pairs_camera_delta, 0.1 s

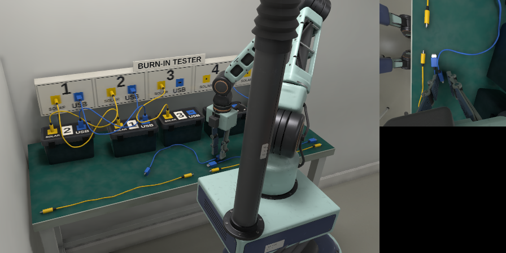R 109 92 1319, -2 84 54, -71 -39 59, 26. Camera 795, 4 -85 -52

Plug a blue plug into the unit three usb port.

position x=-5 y=-4 z=+4
